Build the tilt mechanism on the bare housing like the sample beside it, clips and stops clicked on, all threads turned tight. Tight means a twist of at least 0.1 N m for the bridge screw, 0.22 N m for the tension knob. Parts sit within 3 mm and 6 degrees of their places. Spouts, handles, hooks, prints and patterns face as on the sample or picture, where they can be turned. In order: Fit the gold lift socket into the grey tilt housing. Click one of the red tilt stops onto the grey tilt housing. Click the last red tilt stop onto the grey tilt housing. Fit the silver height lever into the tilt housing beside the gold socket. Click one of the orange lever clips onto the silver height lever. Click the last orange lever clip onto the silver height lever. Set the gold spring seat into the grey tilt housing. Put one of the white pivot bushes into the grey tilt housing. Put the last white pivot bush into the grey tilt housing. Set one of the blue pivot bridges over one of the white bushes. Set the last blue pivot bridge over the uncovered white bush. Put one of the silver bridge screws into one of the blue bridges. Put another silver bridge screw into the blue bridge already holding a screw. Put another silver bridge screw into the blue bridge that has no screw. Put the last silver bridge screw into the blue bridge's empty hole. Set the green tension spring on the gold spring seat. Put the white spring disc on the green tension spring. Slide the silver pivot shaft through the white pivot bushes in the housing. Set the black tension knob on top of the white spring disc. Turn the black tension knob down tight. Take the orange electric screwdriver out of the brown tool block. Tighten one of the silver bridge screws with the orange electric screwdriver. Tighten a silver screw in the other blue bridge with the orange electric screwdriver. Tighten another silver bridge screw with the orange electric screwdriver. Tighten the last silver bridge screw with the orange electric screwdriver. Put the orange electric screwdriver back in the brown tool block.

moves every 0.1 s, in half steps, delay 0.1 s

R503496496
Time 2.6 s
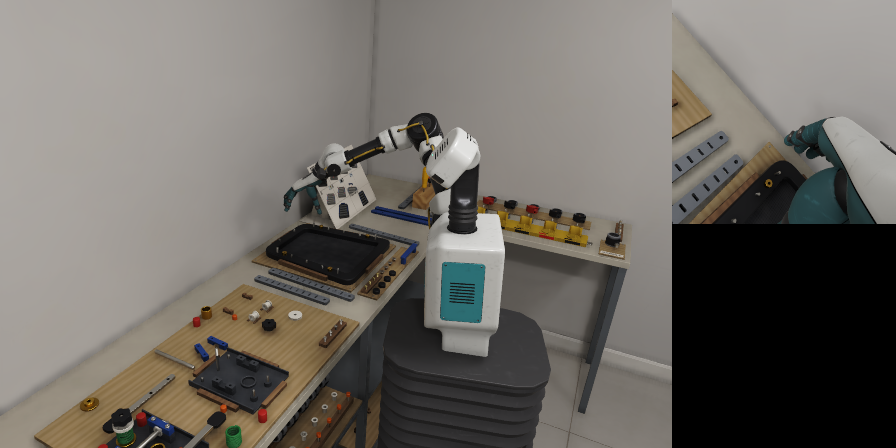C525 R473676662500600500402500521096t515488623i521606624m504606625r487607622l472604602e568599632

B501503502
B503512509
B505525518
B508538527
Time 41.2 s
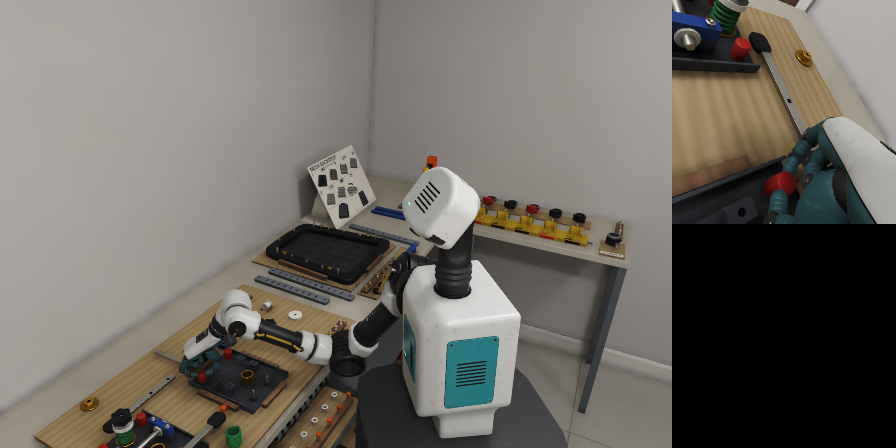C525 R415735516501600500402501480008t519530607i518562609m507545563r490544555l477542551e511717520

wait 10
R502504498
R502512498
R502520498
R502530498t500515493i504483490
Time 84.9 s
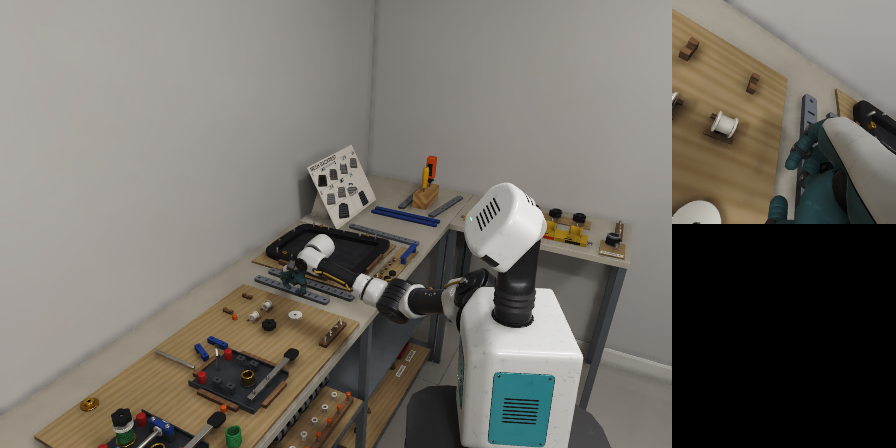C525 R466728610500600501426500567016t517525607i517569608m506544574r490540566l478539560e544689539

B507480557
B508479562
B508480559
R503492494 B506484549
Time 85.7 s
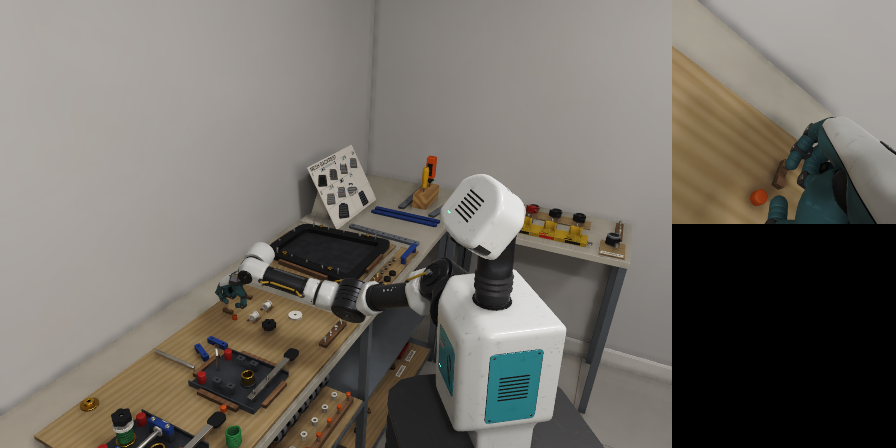C525 R422729590500600501412500547016t517525607i517569608m506544574r490540566l478539560e514689539

hold
hold
hold
hold
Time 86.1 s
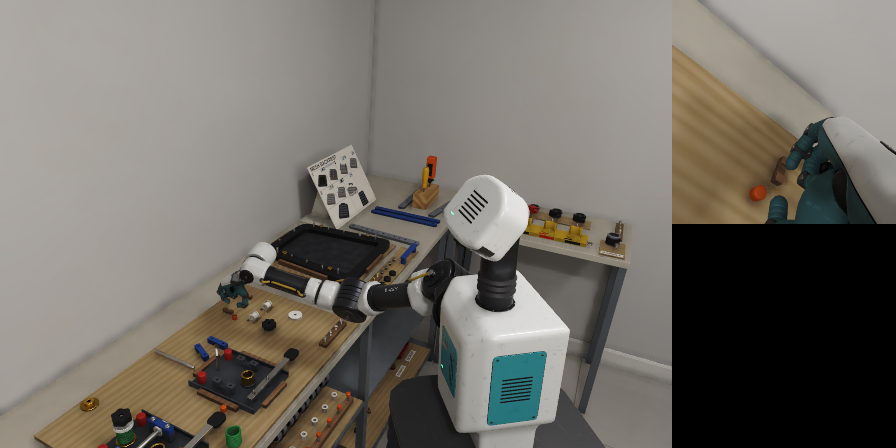C525 R423729590500600501412500547016t517525607i517569608m506544574r490540566l478539560e515688539

hold
hold
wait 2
R503502496
R503510496
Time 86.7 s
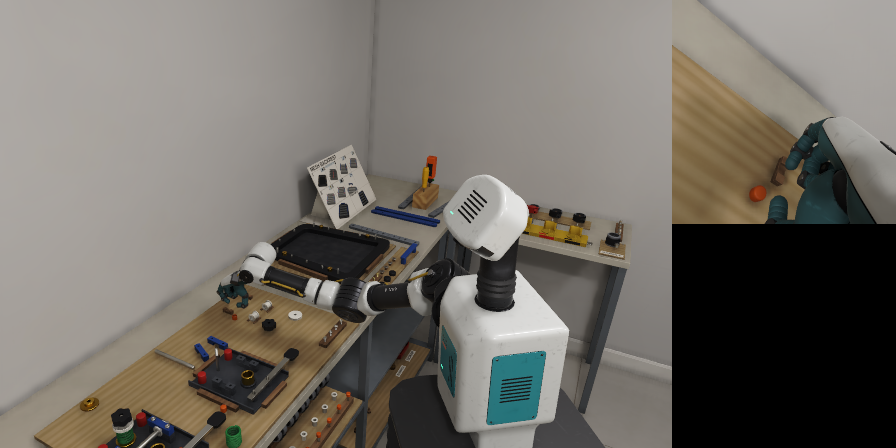C525 R423729590500600501412500547016t517525607i517569608m506544574r490540566l478539560e515688539

R503526494
R503534494
R503532494
R505520497
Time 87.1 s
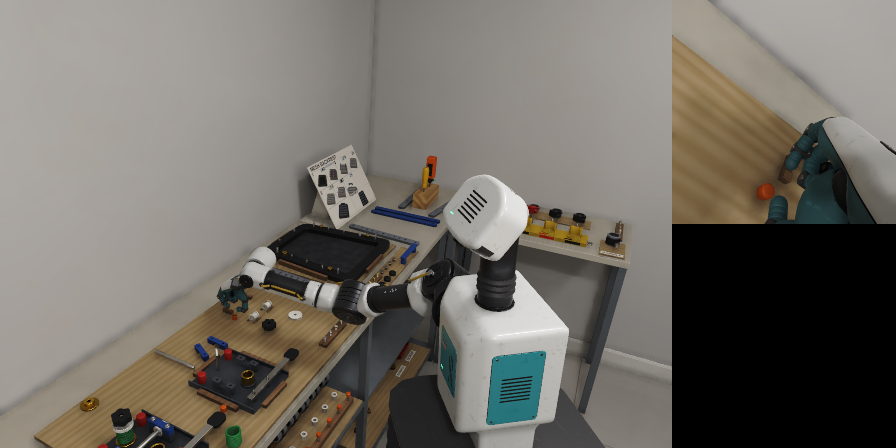C525 R423733589500600500412500547016t517525607i517569608m506544574r490540566l478539560e514690538

R505508497
hold
hold
hold
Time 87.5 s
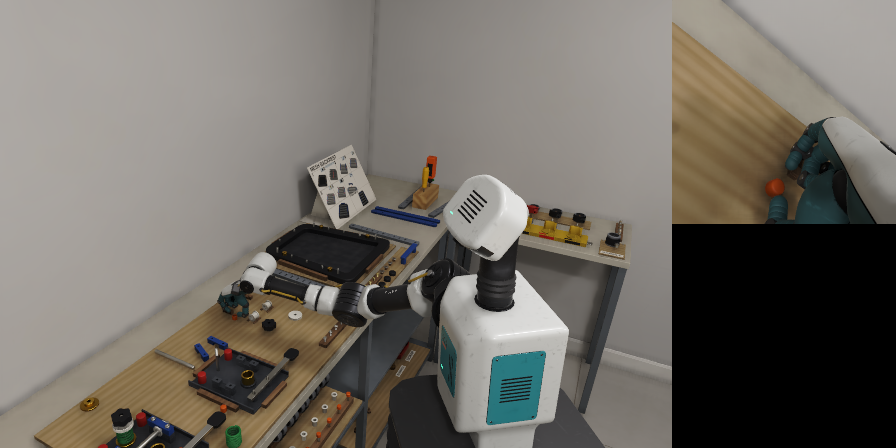C525 R423737589500600501412500547016t517525607i517569608m506544574r490540566l478539560e515691537

R503502496t500505499i500495500
R503508496498500502500
R503514496i500495500
R502512498t500502500i500495500
R503506496i500495500
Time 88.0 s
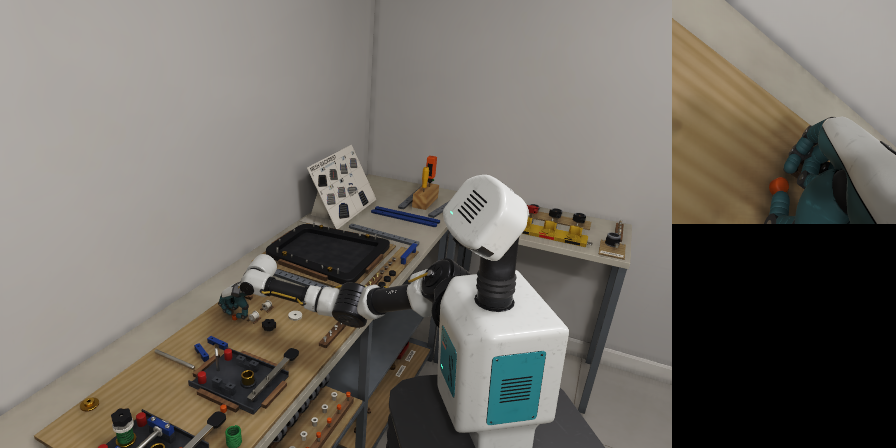C525 R423739589500600500412500547009t517530606i518564608m506544574r490540566l478539560e514691537

Rt500502500i500495500
Rt500503500i501495500
Rt500501500i500499500
R502496498t501509496i502491495m500500499r500501499l500500499
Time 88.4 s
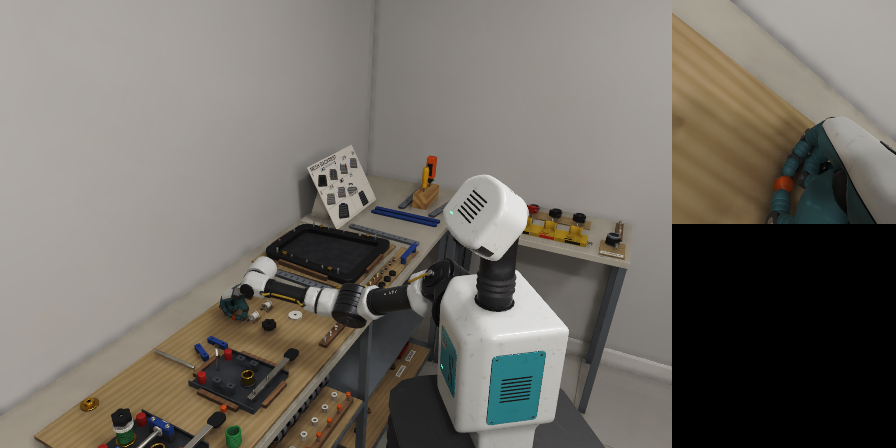C525 R423740589499600499412500547005t517531606i518559608m506544574r490540566l478539560e514691537

Rt503518489i504483487m500500497r500500497l501500497
Rt504525484i506477482
R505494497t503524485i505477482m500500497r500500497l501501497
R508486491500502500500i505477483m500500497r500500497l501501497
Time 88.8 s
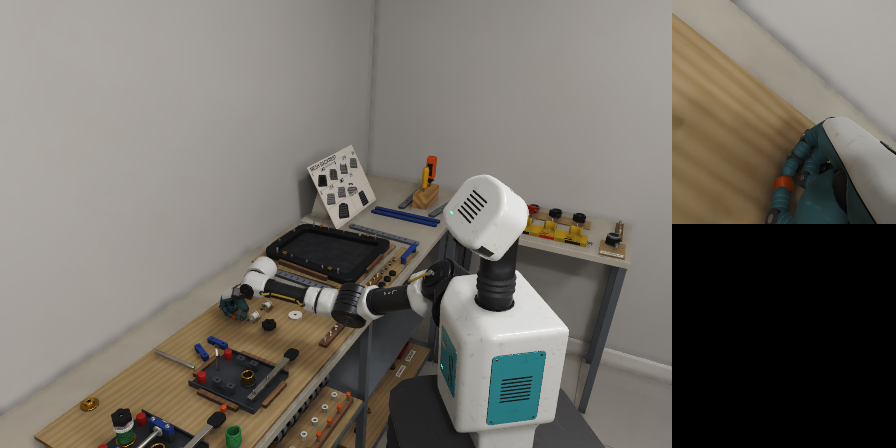C525 R423740589500600499412500547003t519533606i518559608m506544571r490540563l479539557e514691537

R512478482502504500500t501520488i505480486m500500497
R520472457502508500500t500515491i503483489m500500497r500500497l500500498
R533472433500510500500t499511494i502486492m500500497l500500498
R544474411498512500500t500512493m500500497r500501497l500500498
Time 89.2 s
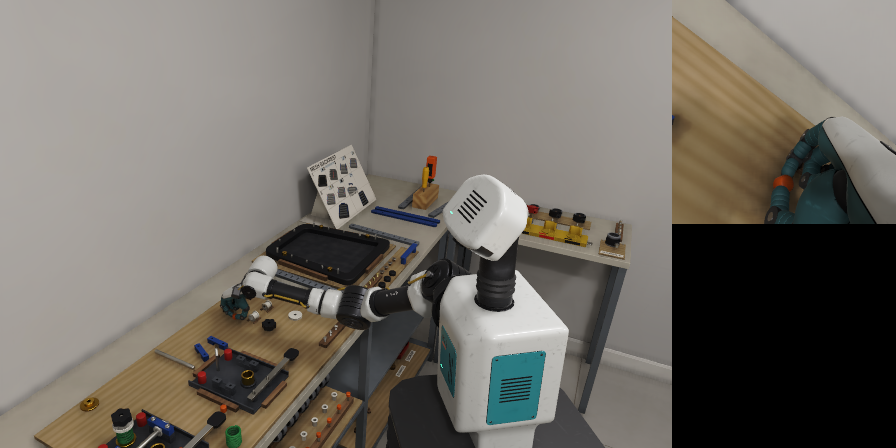C525 R424737586499600500413499550003t519534606i518559608m506544568r490540560l479540554e519694538

R551476396500512500500t501515491i501483489m500500497l500501498
R554480386500512500500t503518489i495483488m500500497
R555484384498514500500t505520488i497481486m500501498r499501499l500501499
R555484384498514500500t505522486i504477482l500501499
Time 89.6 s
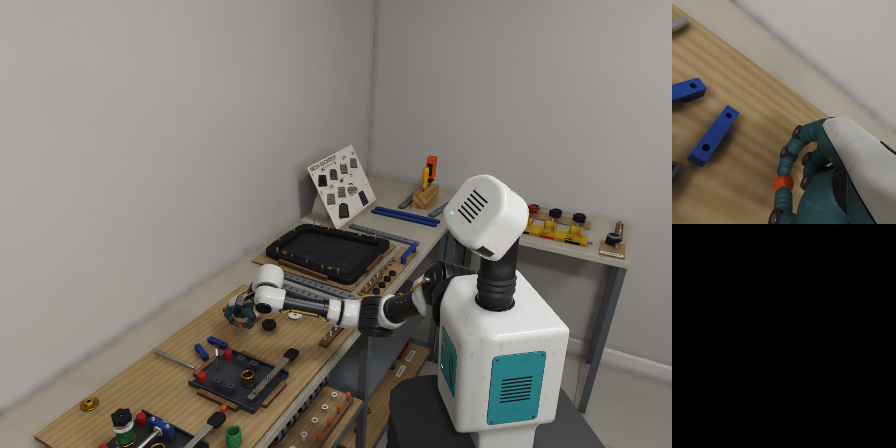C525 R433733567499600501417499556002t516534606i520559609m506544564r490541557l479540552e532703539

R554484386498514498500t505525483i505475479r499501499
R554482386498514498500r500502499
R552484386498516498500
R552484386500514500500
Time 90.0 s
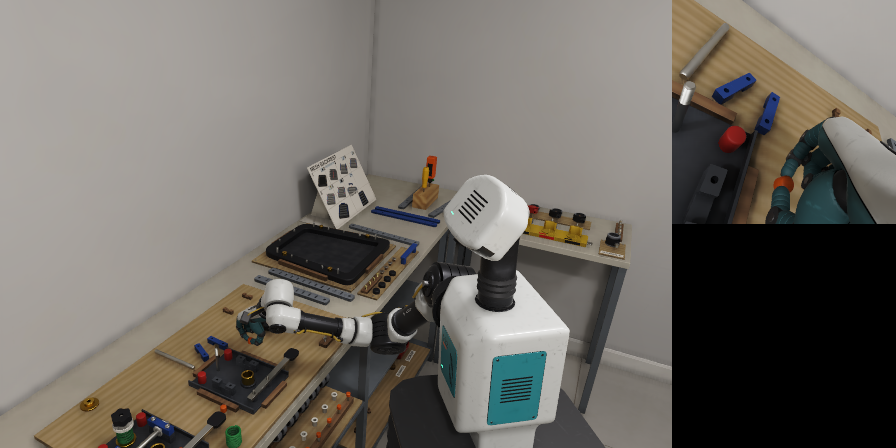C525 R443731545499600500423499564003t518534607i518559609m506545563r490542556l478541551e538712531

R553484384500514500500
R551488392498512498500
R546492399498512498500
R535500423500510498500
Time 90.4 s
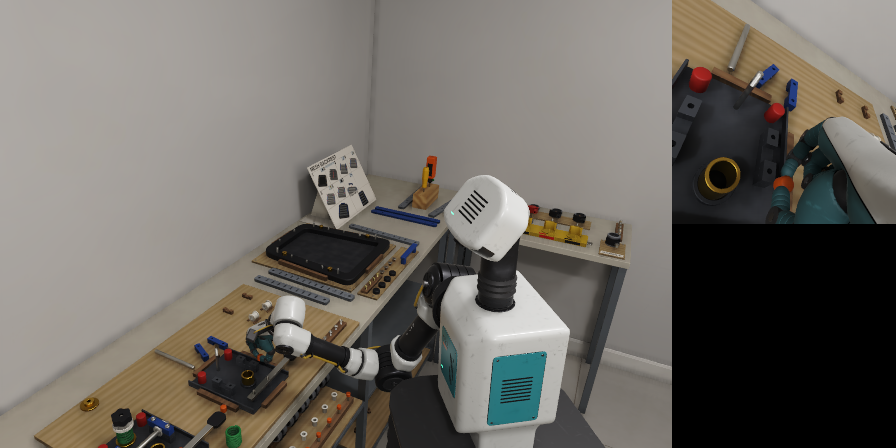C525 R453728524499600500430499571003t518534607i518559609m506545563r490543556l478541551e540722509

R524504450500508498500
R513506476t503524483i506476480
Rt502520487i505479484m500501499r500501499l500501499
Rt502516490i504482487m500501498r500501498
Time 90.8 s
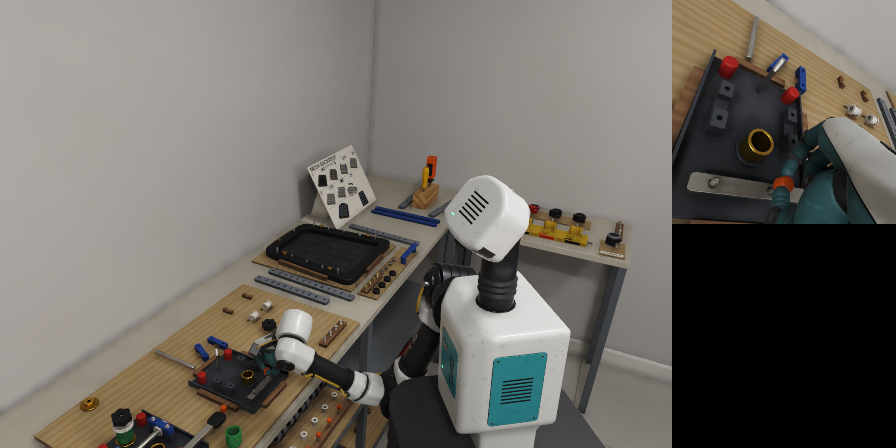C525 R458729513500600500434500575003t518534607i518559609m506545563r490543556l478541551e541725492

Rt501512493i503486490
Rt501511494i503486491
Rm500500501r500500501
hold
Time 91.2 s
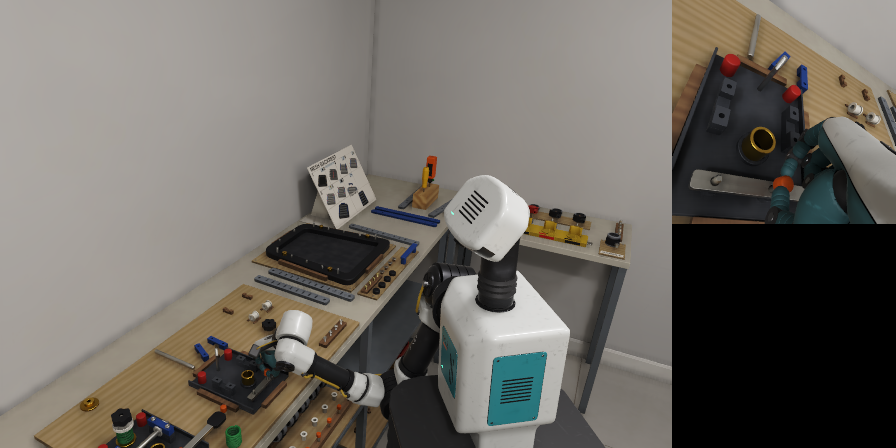C525 R458730513500600500434500575004t519533607i519558609m506546561r490544554l478542550e541726492

hold
R500498500
hold
hold
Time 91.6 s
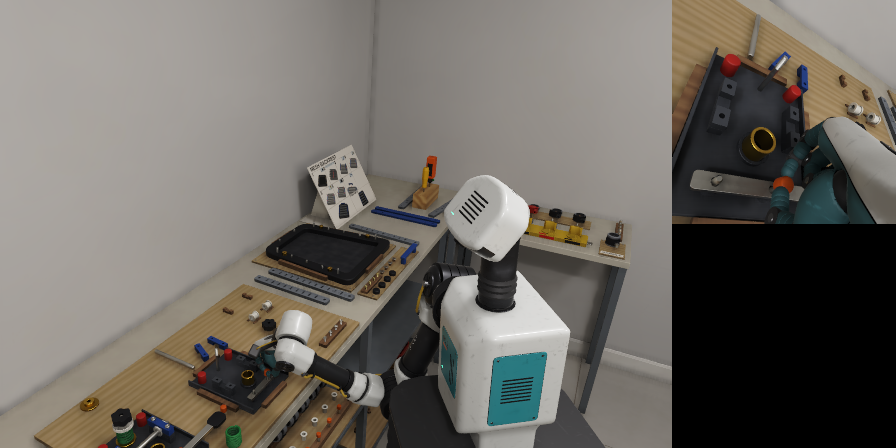C525 R458730513500600500434500575004t519533607i518558609m506546562r490544555l478542550e541725492

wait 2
R502500498
R504504499
R504508499
R502506498
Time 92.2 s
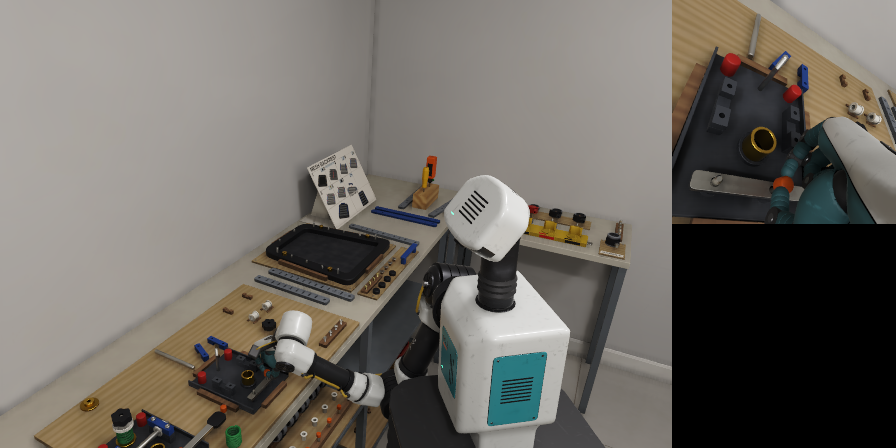C525 R458730514500600500434500575004t519533607i518558609m506546562r490544555l478542550e542726492

R500506498
R500506498
R502506498
R502504498
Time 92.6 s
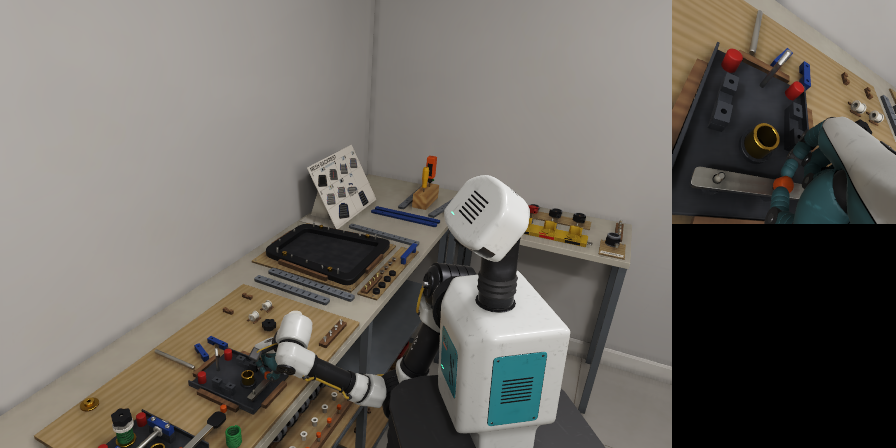C525 R459732514500600500434500575004t519533607i518558609m506546562r490544555l478542550e543726492

hold
hold
hold
hold
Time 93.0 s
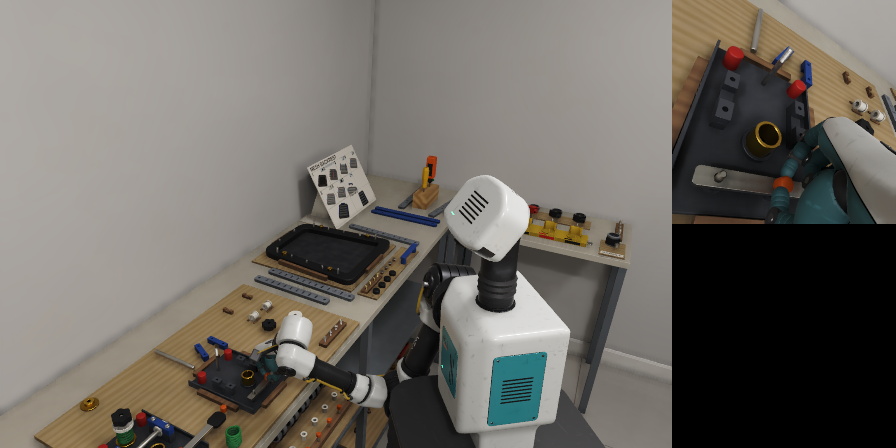C525 R459733514500600500434500575004t519533607i518558609m506546562r490544555l478542550e543726492

hold
hold
Rt500512494l500499501
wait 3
R502500498
R502506498
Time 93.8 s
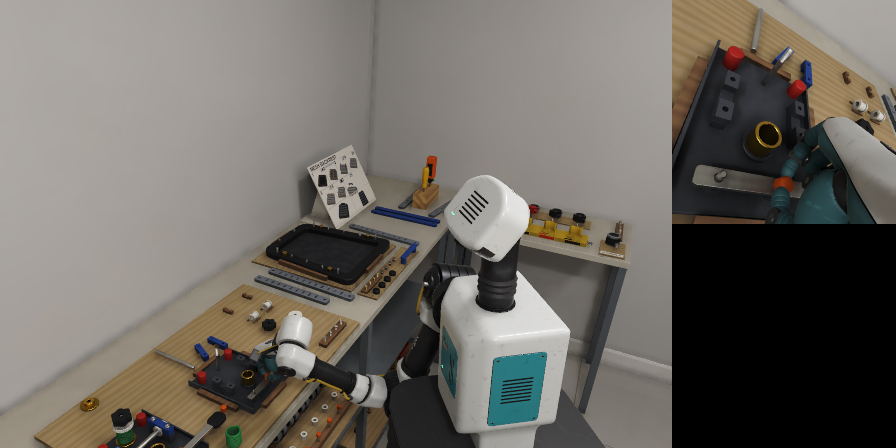C525 R459733514500600500434500575004t518533607i518558609m506546562r490544556l478542551e543726492

R502514498
R502524498t500514492i503484489
R502532498t501517491i504482487
R502536498t501519489i504480486
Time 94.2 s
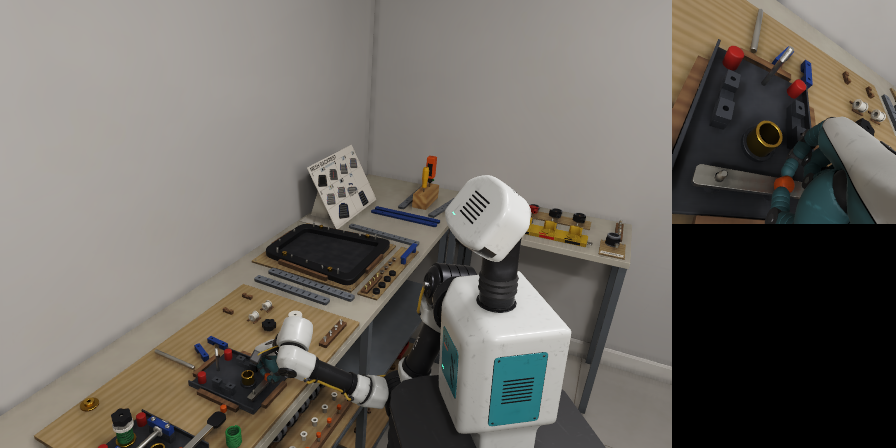C525 R459734514499600500434499575004t518533606i519558608m506546562r490544556l478542551e544726492

R502534498t502521488i503479487
R502534498t503523488i505478486
R502530498t503524487i505477485
R500520498
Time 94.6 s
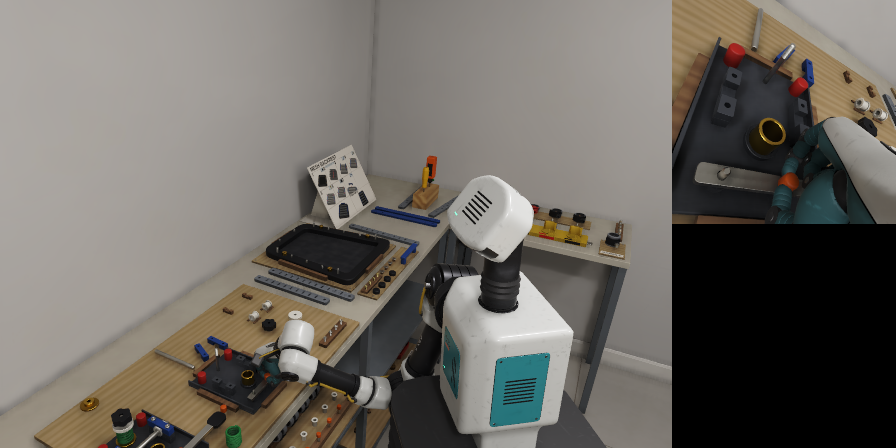C525 R458736514497600501434498575002t519535603i519558606m506546562r490544556l478542551e546727493

R502508498t502523488
R502496498
R502488498
R500488498
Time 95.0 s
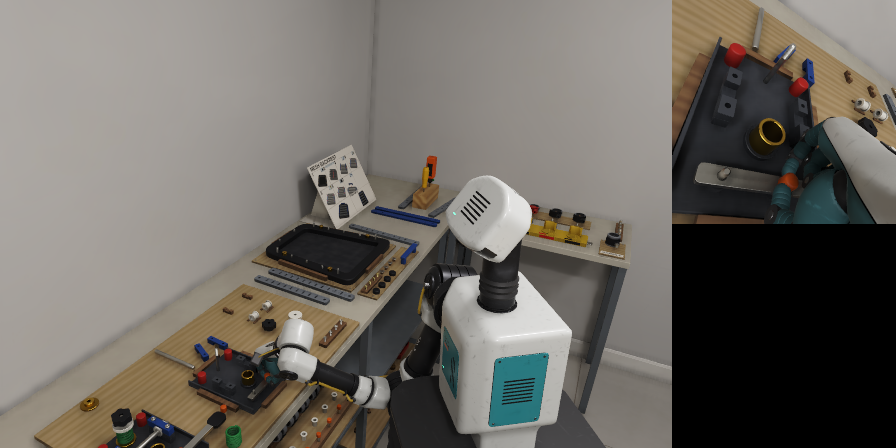C525 R459735514499600500433499575002t520535604i518558607m506546562r490544556l478542551e545727492

Rt502523486i506476482
R502492498
R502492498
hold
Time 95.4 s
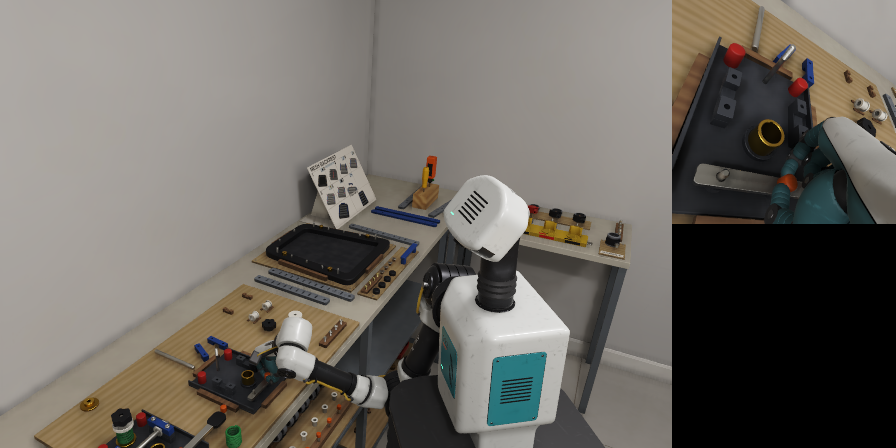C525 R458734514500600500434500575002t520535605i518558609m506546562r490544556l478542551e544726492

Rt500513493i503486491
Rt500500499i500499500
Rt500498500i500502500
Rt500496500i499504500
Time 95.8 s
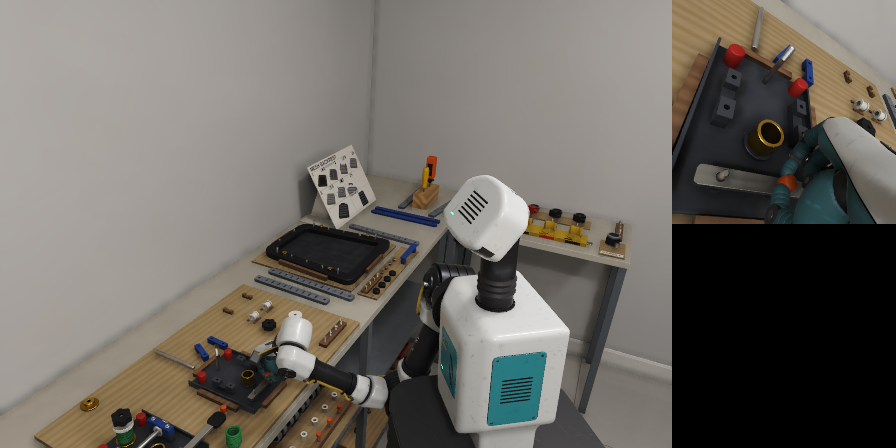C525 R459734514500600500434500575002t520535606i518558609m506546562r490544556l478542551e544726492

Rt499492501i499508499m500499503r500499502l500500501
Rt498492501i499507498m500498507r500498505l501497503
Rt498497501i500504499m500498507r500499503l501499504
Rm500499507r500498506l501498504
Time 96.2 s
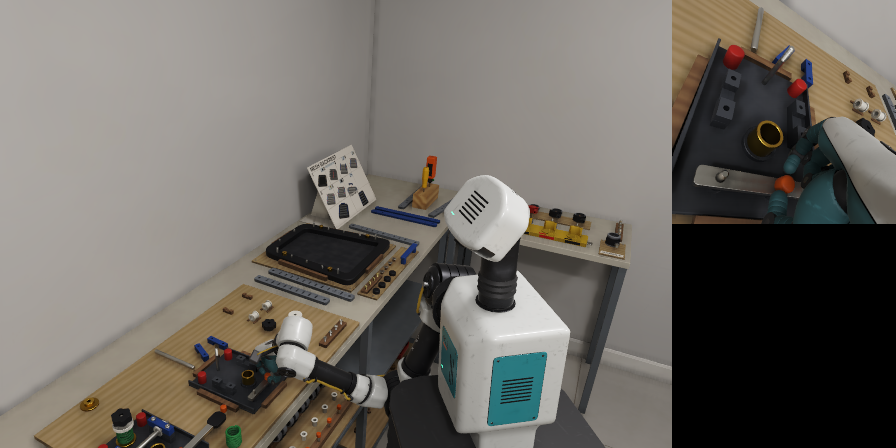C525 R459734514500600500434500575013t519527606i517566608m506544565r490542558l478541552e544726492

R502492498t499502500i500499500m500500505r500500504l501500505
R502480498m500500504
R504470499r500500502
R504468499l500500502
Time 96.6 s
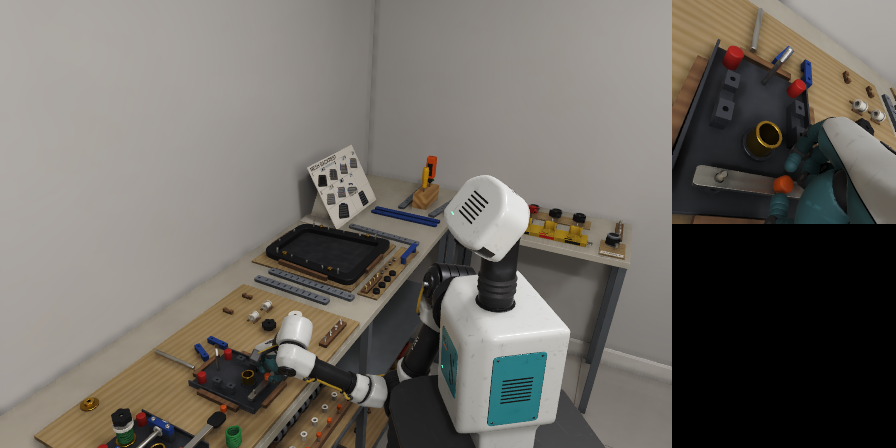C525 R459733514500600500434500575012t518528607i517566608m506543572r490541563l479539557e543726492

R504474501r500499501
R502484500r500499501
Rr500499501
hold
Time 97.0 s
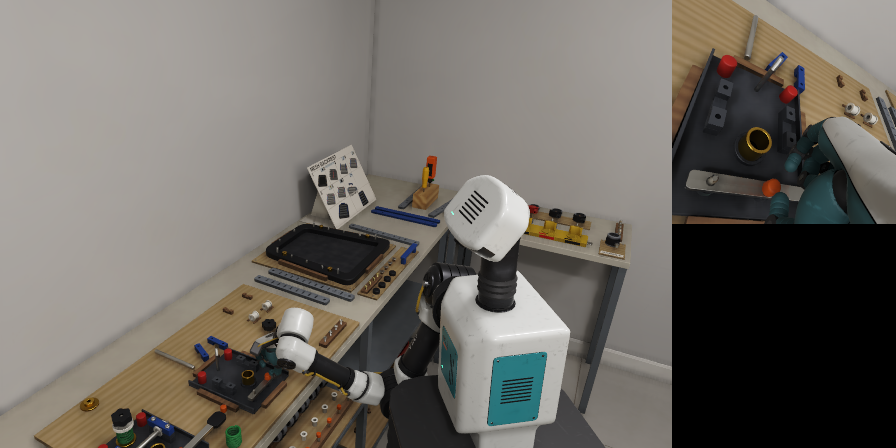C525 R459728514500600500434500575012t517528606i517566608m506543574r490541565l479539560e541725493

Rr500500501
Rt500505500i500495500
hold
Ri501495500
Ri501495500
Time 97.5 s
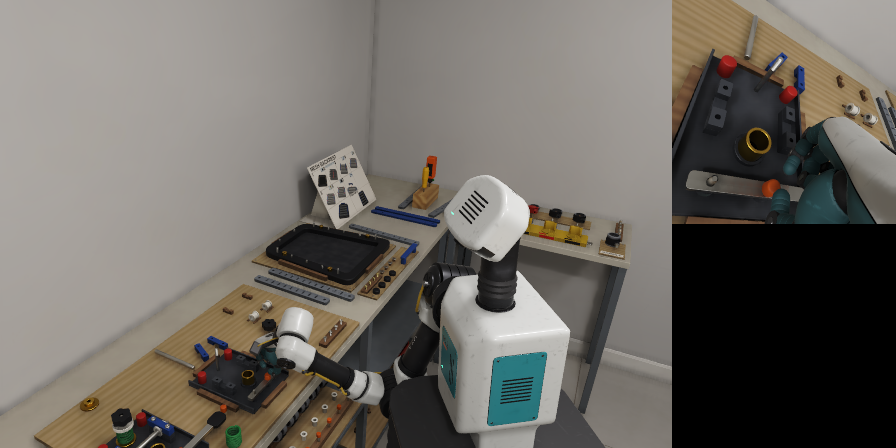C525 R459728514500600500434500575006t517532606i518562608m506543574r490540566l479539560e541725493

Rt500501500i501495500
Rt500501500i500495500
Rt500503500i500495500
Rt500503500i500495500
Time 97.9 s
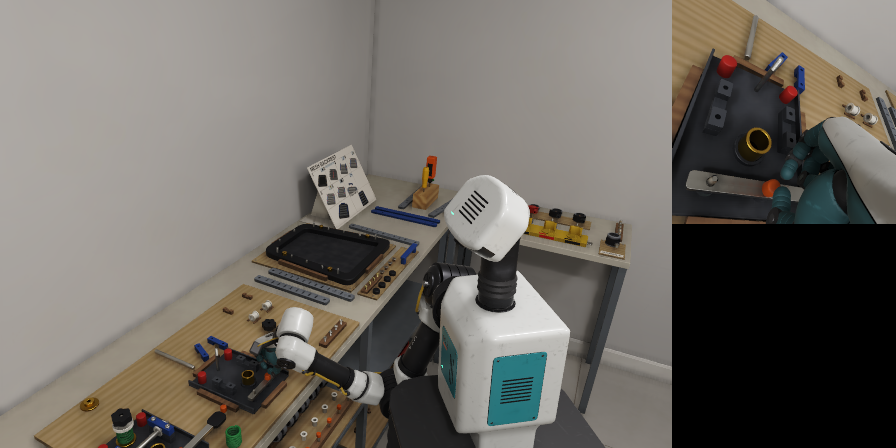C525 R459728514500600500434500575001t517534606i519556608m506543574r490540566l479539560e541725493

Rt500503500i501495500
Rt500503500
Rt500503500
R502504498t500504500
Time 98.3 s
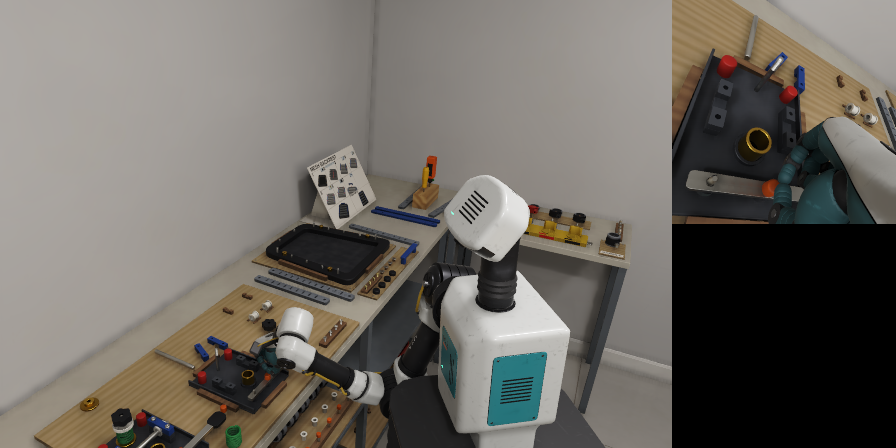C525 R459728514500600500434500575000t517538607i519551608m506543574r490540566l479539560e541725493

R502510498t500505500
R503516496t500501499i500499499
R503516496t500502498i500497498m500500499r500500498l500500498
R502516498m500500497r500500497l500500497
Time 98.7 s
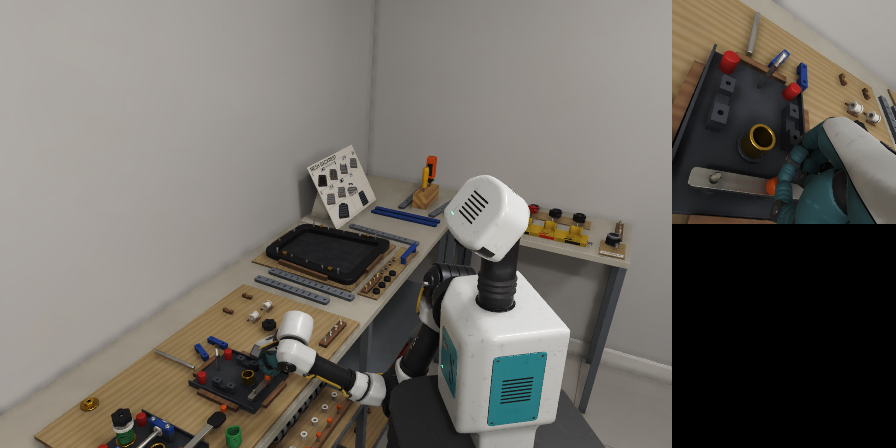C525 R459731514500600500433500575000t517540607i519552608m506543574r490540566l479539560e542726493

R502520498t501507496i501493496
R502526498t503517490i503485490m500500497r500500497l501501498
R502530498t505526482i505478482m500500497r500500497l501501498
R502534498t505527480i506477481m500500497l501501498
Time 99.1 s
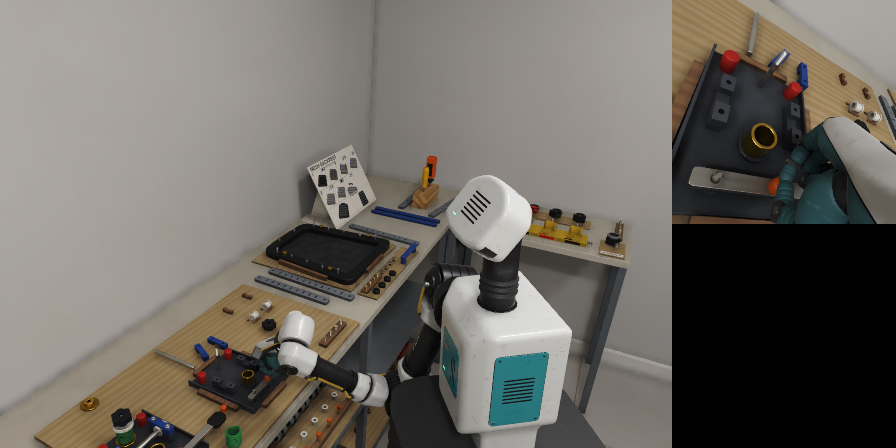C525 R459732514498600500434498575000t517540605i520550606m507543570r491540562l479540556e544726493

R500540498499498496500t505526481m500500497r500500497l500500498
Rm500500497l500500498
Rm500500497r499500497l500500498
Rm500500497r499501498l500501498
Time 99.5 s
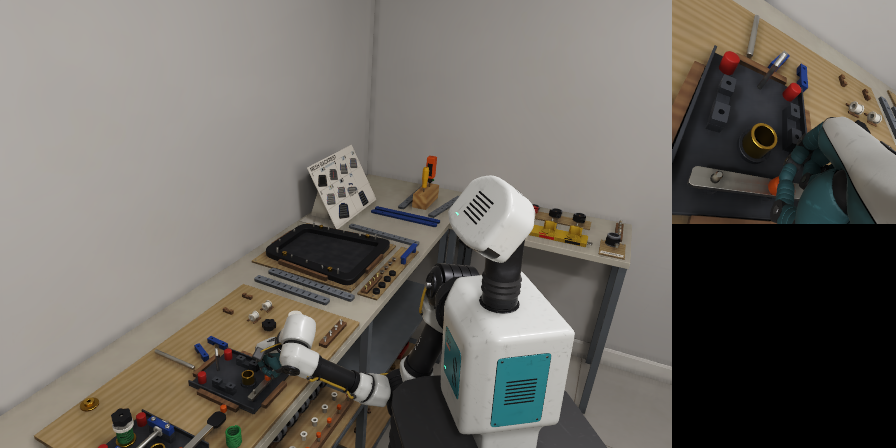C525 R459732514497600501433497574000t517540604i520551605m507544566r491540559l479540554e544726494

Rl500501498
R503532496m500501498r500501499
R503522496r500501499
R502506498m500501499r500501499
R502490498r500501499
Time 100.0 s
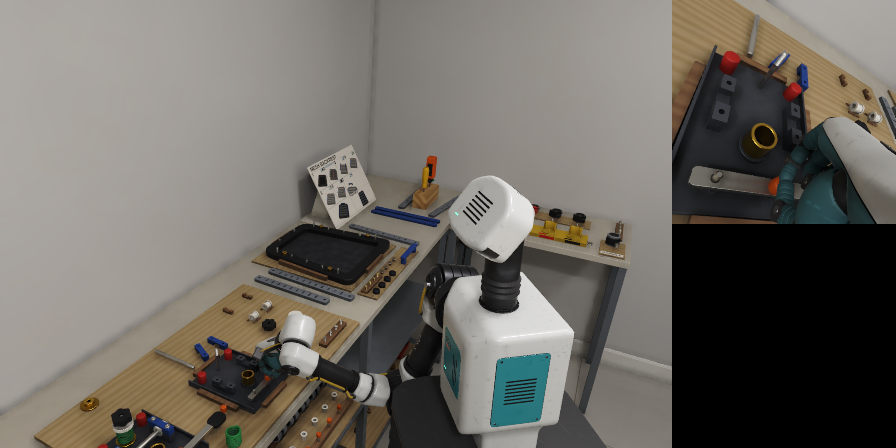C525 R459732514497600500433498574000t517541604i520551606m507544563r490541557l478541552e544726493

R502480498r500501499
R501476496t505526479i506477479r500501499
R501480496t505523482i505479482
R503488496t505522483i505480483r500501500
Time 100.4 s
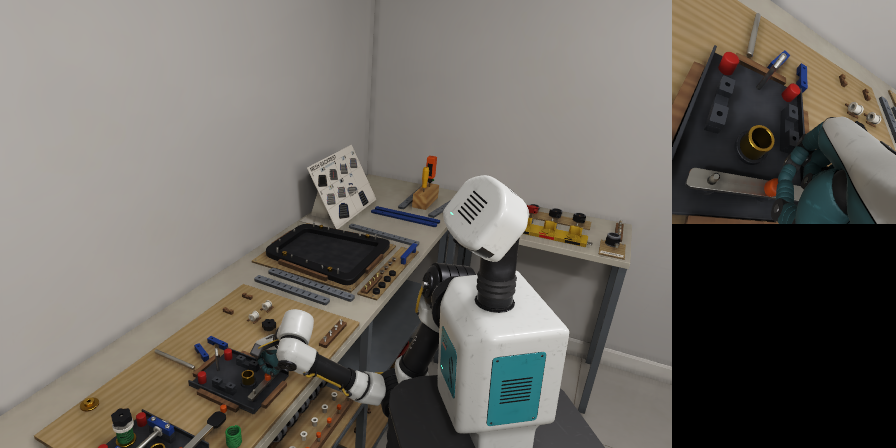C525 R459729514500600500433500574000t517542606i519550607m507545563r490542556l478541551e542726493

Rm500500501
Rr500500501
Ri505479483
Rt505522482i505480482
Rt504519486i505483486m500501498r499501498l500501499
Rt503515489i504487489m500501497l500501498
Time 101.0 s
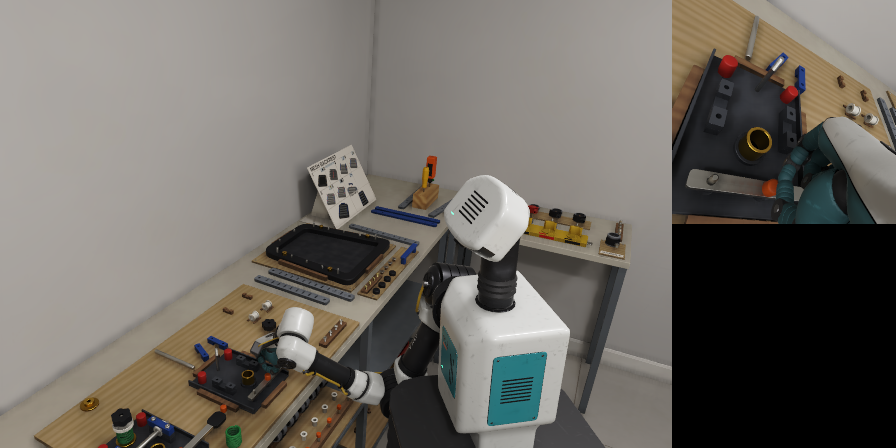C525 R459728514500600500433500574000t517541606i519550607m507545564r490543557l478541551e541725493

Rt502512491i503489492r500501498
Rt502508493i503492494m500501497r500501498l500501498
Rt502504496i502496497r500501498
R499494496500498500500t501502497i501499498m500500499r500500499
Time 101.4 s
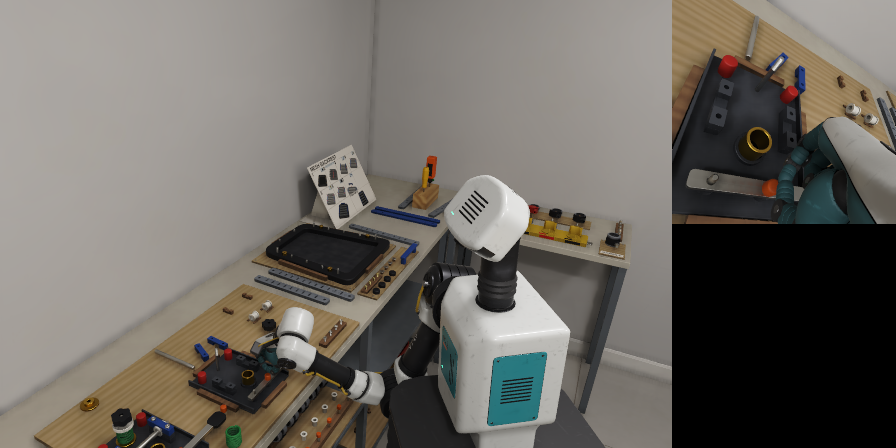C525 R459728514500600500433500574000t517541606i519550607m507546561r490544555l478543549e541725493

R492488490500494500500t500494500i500509501m500499505r500497502l500499501
R476488475500488500500t499485501i497518502m500498509r500499507l501498506
R455496457500478500500t499483503i497520502m500498509r500497512l502496510
R432510438500474500500t500487503i498513501m500500506l501497509
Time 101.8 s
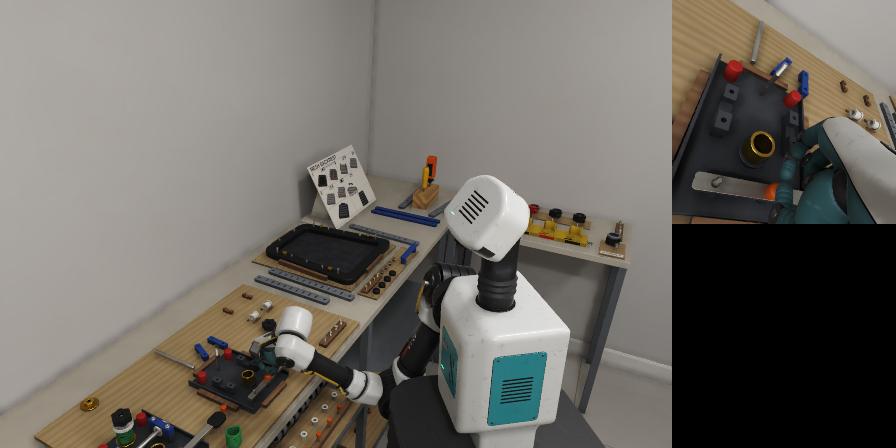C525 R457727512500600500430500572002t517535605i520558607m507545564r490542556l478542550e539725491

R419522425500474500500t500495500i499505500m499500506
R417528423500474502500m499500505
R424532428502472502500t500501499i500499500m500499504
R443530446502476502500
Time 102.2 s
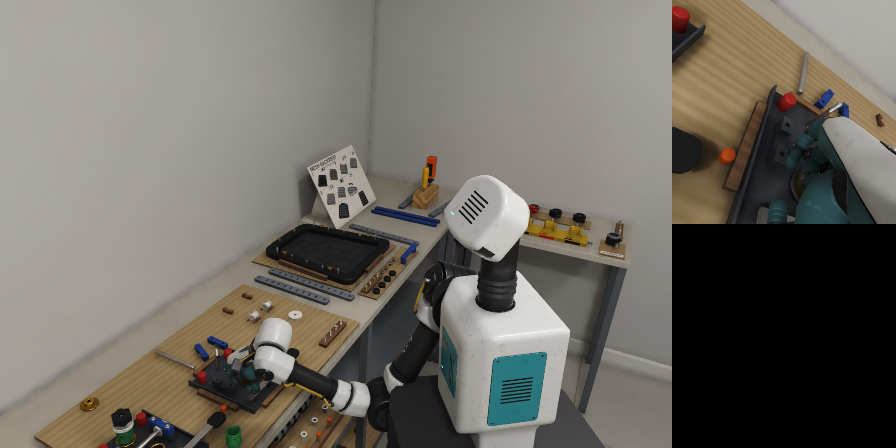C525 R443731499501600500419501559020t517523607i518571608m506544573r490540566l478539559e531722480

R464524465500480502500t500501500i500499500
R483514482500488502500t500501500
Rt500501500i499499500
hold
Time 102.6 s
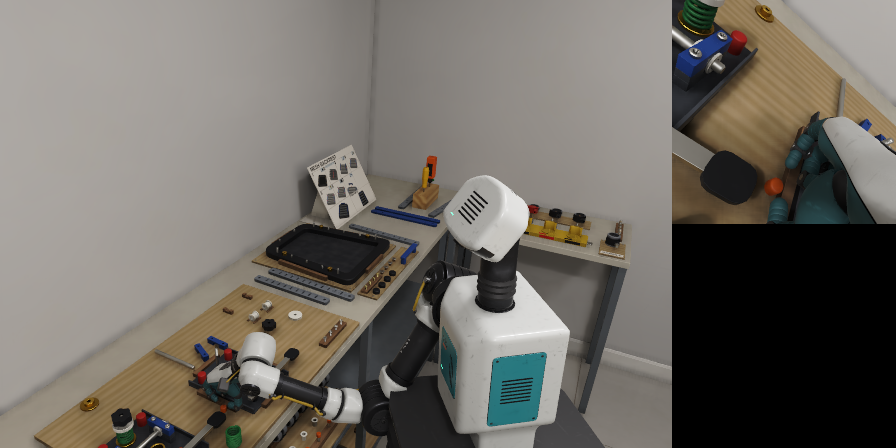C525 R434736492500600500412500547018t517524606i518570608m506543574r490540566l478539559e529720476

Rt500501500i500499500
hold
R502498498t501504500i501495500
R502504500t501504500i501494500
R500510500
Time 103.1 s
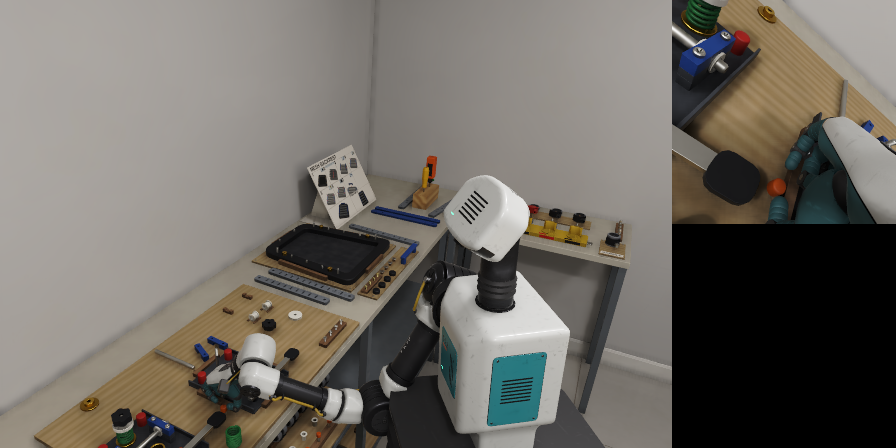C525 R434737491500600500412500547016t517525606i517568608m506543574r490540566l478539559e529720476

R500514500t500503500i500494500
R500514500i500495500
Rt500502500i501494500
Rt500503500i501494500
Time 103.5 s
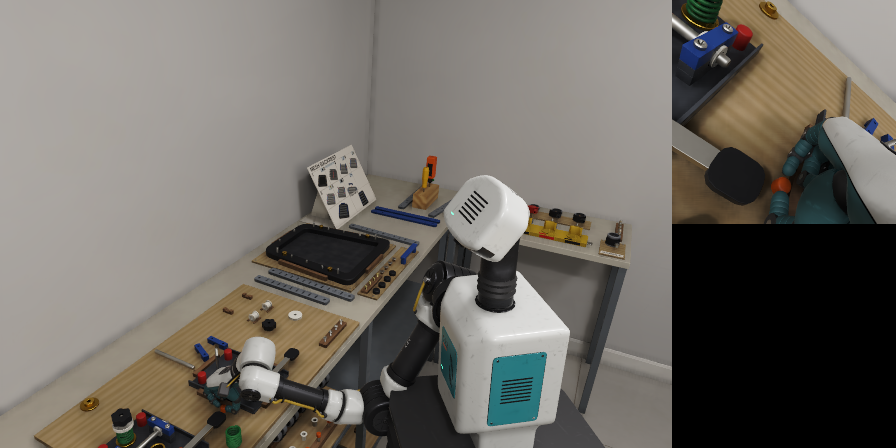C525 R434740492500600500412500547007t518530607i518561608m507543574r490540566l478539559e530720476

Rt500501500i500499499
Rt501509495i502491494m500500498r500500499l500501499
R502498498t502519489i504483487m500500497r500500497l501500497
Rt503525484i505477482m500500497l501501497
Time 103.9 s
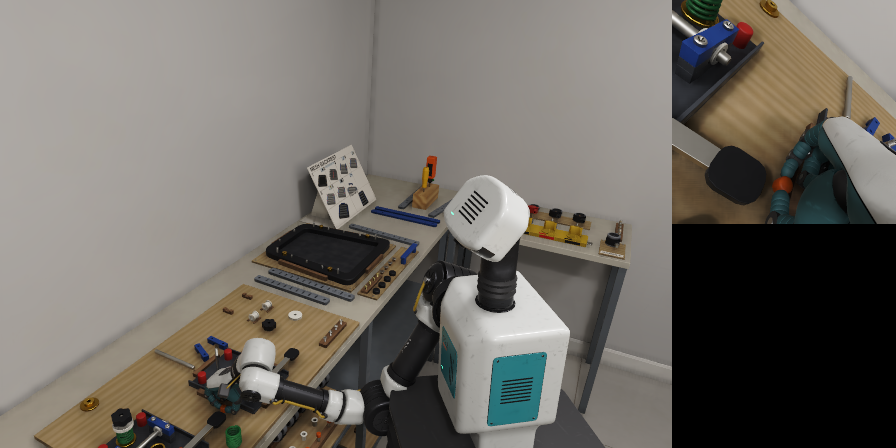C525 R434740492500600500412500547004t518531606i519558608m507543574r490540566l478539559e530721477

Rt503524485m500500497r500500497
R502494498t504526483i506475481m500500497r500500497l501501498
R506484499m500500497l500500498
R512470502500498500500m500500497r500500497l500500498
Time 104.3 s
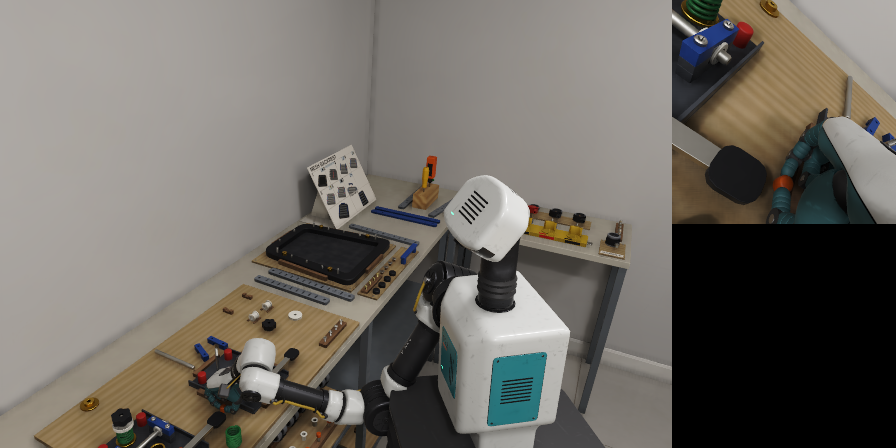C525 R434740492500600500412500547003t517533606i518558608m507544570r490540562l479540556e530721476

R534454515500490500500
R558446527500484500500i506474480m500500497r500501497l500501498
R576450537500480500500
R578460537500480500500t503524483m500500497r500501498l500501498
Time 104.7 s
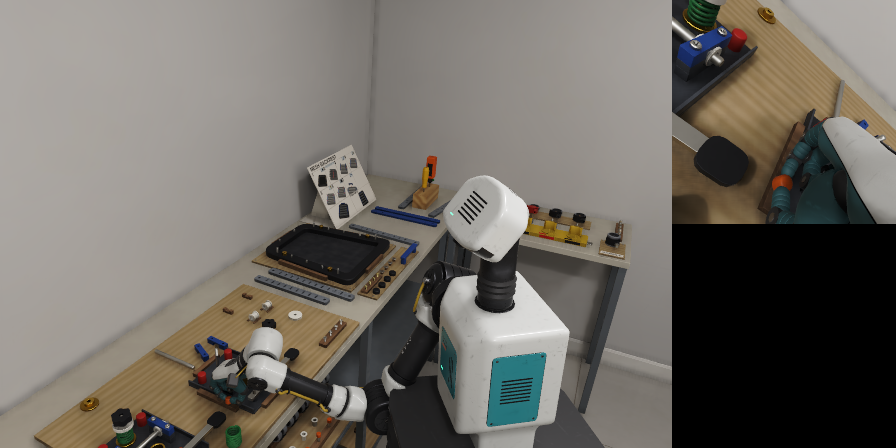C525 R439733494500600500409500542003t518534607i518559609m507544567r490540559l479540554e532722479

R562480528500482498500
R540496516500488498500m500501498r500501499
R518504503
R506502499
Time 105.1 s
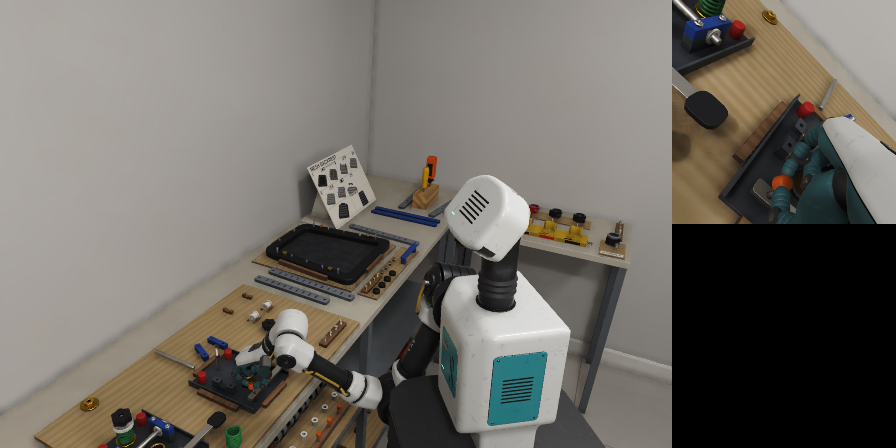C525 R451729500500600500405500531003t518534607i518559609m507544564r490541557l478541552e540725489

Rr499501499l500501499
hold
hold
R502498500
R502502500
